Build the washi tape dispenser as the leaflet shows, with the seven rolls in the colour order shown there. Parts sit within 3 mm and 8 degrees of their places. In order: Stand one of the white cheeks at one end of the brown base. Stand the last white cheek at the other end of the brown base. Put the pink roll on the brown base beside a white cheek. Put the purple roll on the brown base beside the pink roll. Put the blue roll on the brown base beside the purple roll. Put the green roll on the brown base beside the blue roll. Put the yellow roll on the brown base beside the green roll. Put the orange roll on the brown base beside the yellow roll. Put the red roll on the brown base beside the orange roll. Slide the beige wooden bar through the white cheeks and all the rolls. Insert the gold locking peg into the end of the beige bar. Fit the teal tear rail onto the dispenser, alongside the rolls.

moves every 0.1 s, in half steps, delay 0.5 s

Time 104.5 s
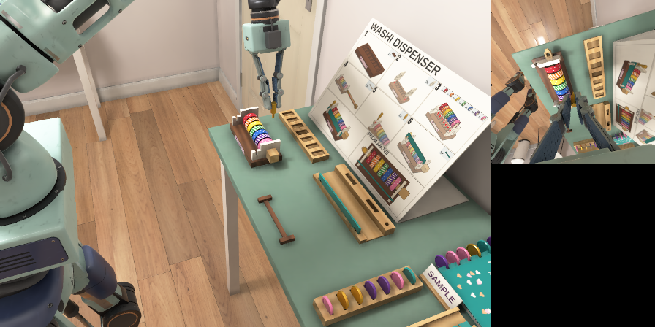C542 R512636461511594468595500533013e471532411

R493542510
R497528503
R501512498
hold
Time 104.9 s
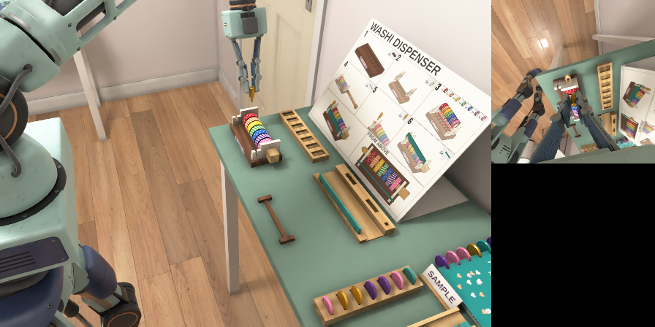C542 R501636475510594467595501532013e465539420

R502500501
hold
R500500500
R501500498
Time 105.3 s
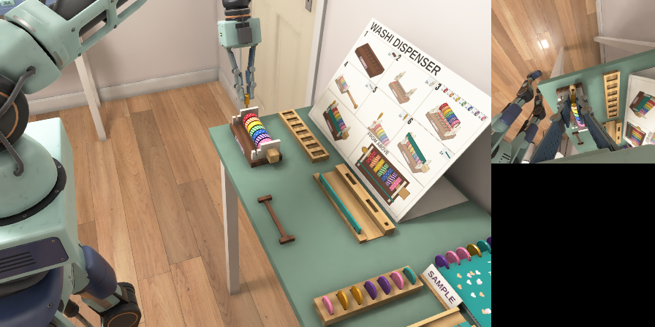C542 R499644478510594467595501532013e463546424

R501508498
R499518496501500498500
R499520496
R499516498
R499514502
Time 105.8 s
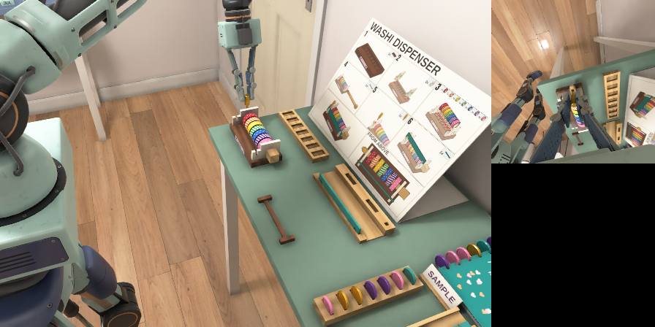C542 R500644478510594468595501532013e463546424

R499514502
R500514500e507510498
R500512500
hold
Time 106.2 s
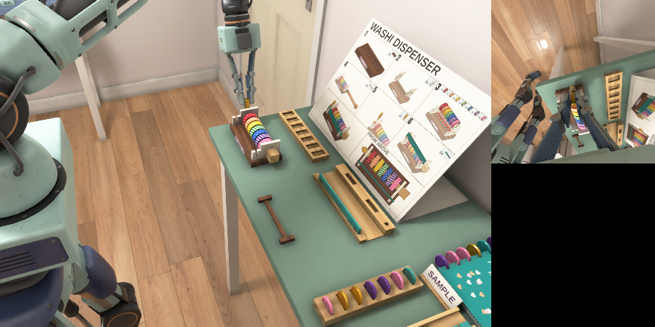C542 R500647477511594468595500532013e463546424

R500502500
hold
hold
R500502500500500500513
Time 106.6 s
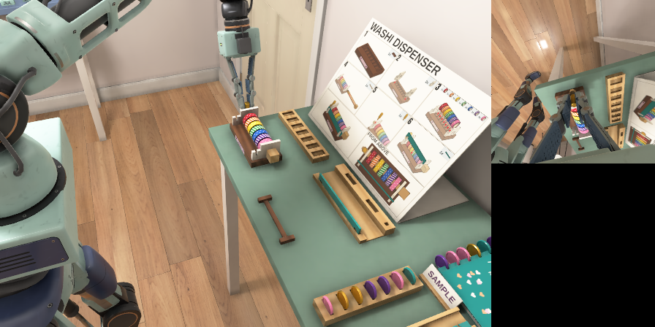C542 R500650477511594468595500532013e464549424

hold
hold
hold
hold
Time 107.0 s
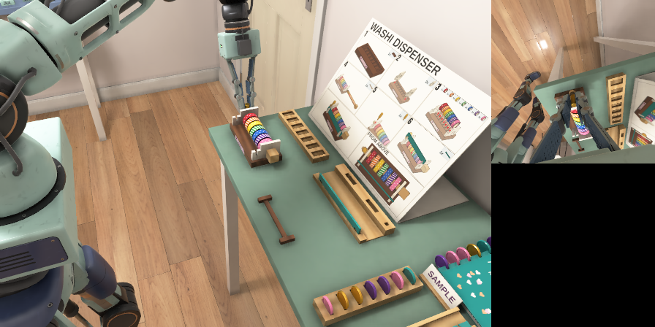C542 R500650477511594468595500532013e464549424

hold
R500482500
R501466496502500501496
R511456482509500505500
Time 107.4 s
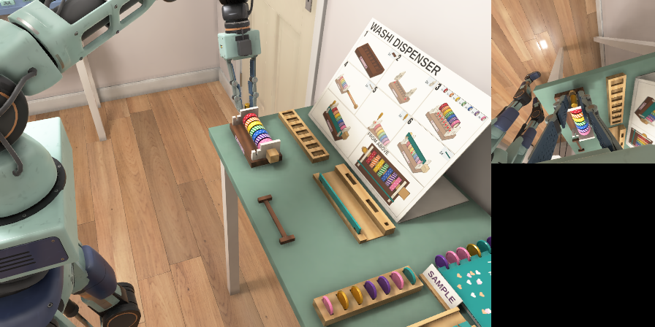C542 R500651477511594468595500532026e464549424

R523460465517500507500
R540474441521500508500
R550490421523500509500
R554498413523500508500e555442395
R554498413523500508500
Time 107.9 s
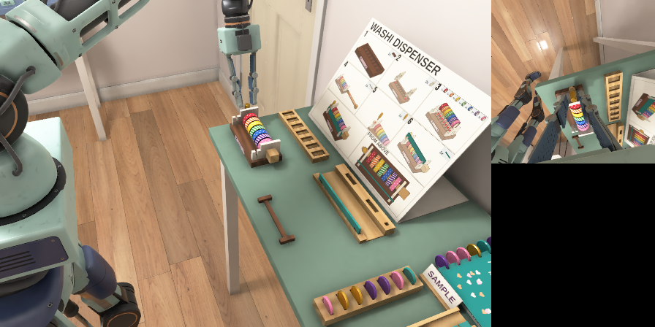C542 R500646476511595469595500532026e464546423

R555498416522500510500
R555498416522500510500
R554500413523500509500
R554502413524500509500e537496386
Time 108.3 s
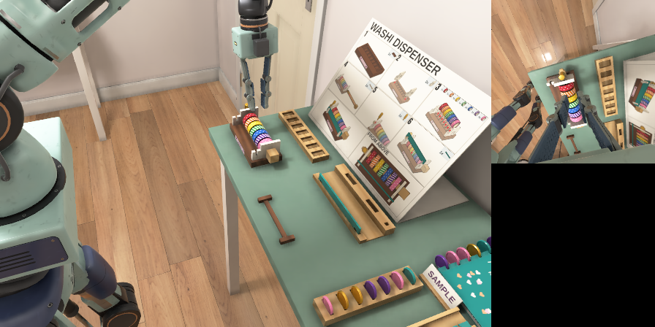C542 R509642462506599485595500532022e473529407

R554506413524500509500e537512384
R556510414523500509500e534524387
R556516414523498509500
R555520416523500508500
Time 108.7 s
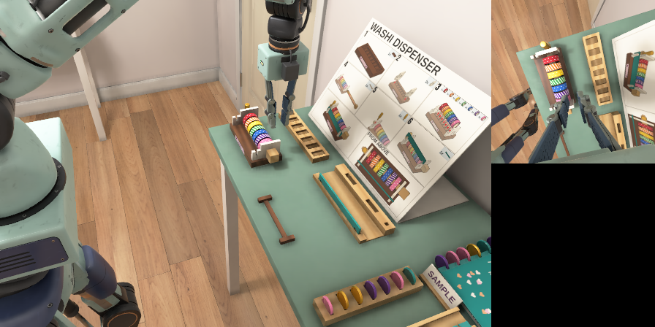C542 R521641443499600502595500532022e483521384

R553524415523500509500
R553524417523500509500e516566399
R546522426521500508500e513570412
R541520437519500505500
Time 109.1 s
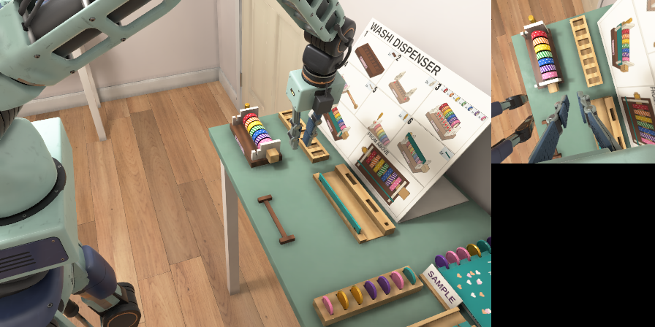C542 R532643424493598520594500533022e490522360

R530514452513500504500
R520510466510500503500
R511504484
hold
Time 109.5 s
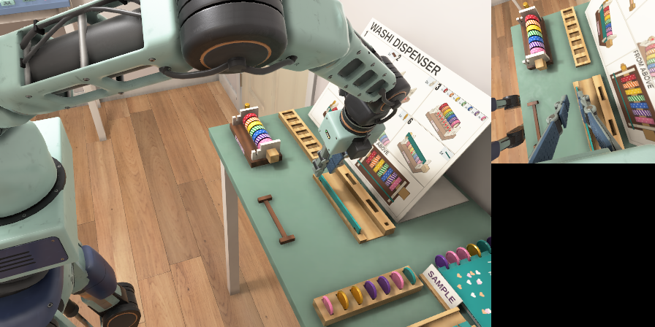C542 R545648404486592538594501533022e496538333

hold
hold
R500512500
R500522500
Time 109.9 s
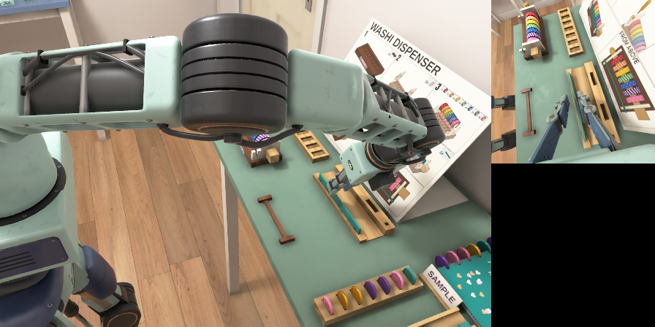C542 R549651397484588545594500533022e496545326

R502524501
R502522501
R500520500
R498516499
